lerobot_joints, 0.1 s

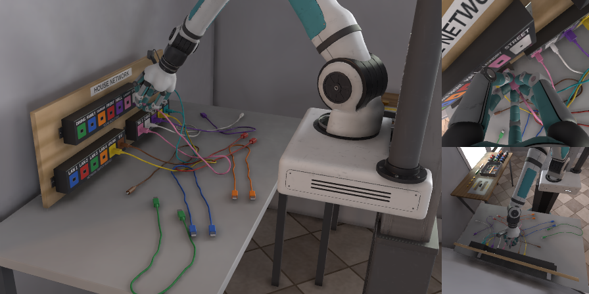R joints 25 35 102 46 17 115, 686 -229 184, 54 -2 -84, -84 1 -54, 16, tips 0 -20 145, 12 -5 146, 9 10 144, -9 11 144, -13 -5 146. Torso joints 731. Base. Camera -2 1071 707, 29 -86 -41, -94 -33 3
{"j1.pos": 24.7, "j2.pos": 34.8, "j3.pos": 102.3, "j4.pos": 46.2, "j5.pos": 17.2, "j6.pos": 114.9, "grip.pos": 10, "thumb_x.pos": 0.0, "thumb_y.pos": -20.1, "thumb_z.pos": 144.8, "index_x.pos": 11.8, "index_y.pos": -4.8, "index_z.pos": 145.6, "middle_x.pos": 8.5, "middle_y.pos": 10.4, "middle_z.pos": 144.1, "ring_x.pos": -9.4, "ring_y.pos": 11.0, "ring_z.pos": 144.0, "little_x.pos": -13.3, "little_y.pos": -4.8, "little_z.pos": 146.5, "t1.pos": 730.7, "forward.pos": 0.0, "left.pos": 0.0, "turn_left.pos": 0.0}

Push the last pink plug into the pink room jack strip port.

{"j1.pos": 24.6, "j2.pos": 35.1, "j3.pos": 101.6, "j4.pos": 45.5, "j5.pos": 17.3, "j6.pos": 115.8, "grip.pos": 13, "thumb_x.pos": 0.0, "thumb_y.pos": 7.5, "thumb_z.pos": 125.3, "index_x.pos": -25.1, "index_y.pos": 8.2, "index_z.pos": 109.3, "middle_x.pos": -14.3, "middle_y.pos": -19.3, "middle_z.pos": 111.5, "ring_x.pos": 13.3, "ring_y.pos": -18.1, "ring_z.pos": 112.2, "little_x.pos": 26.5, "little_y.pos": 9.0, "little_z.pos": 108.1, "t1.pos": 730.7, "forward.pos": 0.0, "left.pos": -0.1, "turn_left.pos": 0.0}
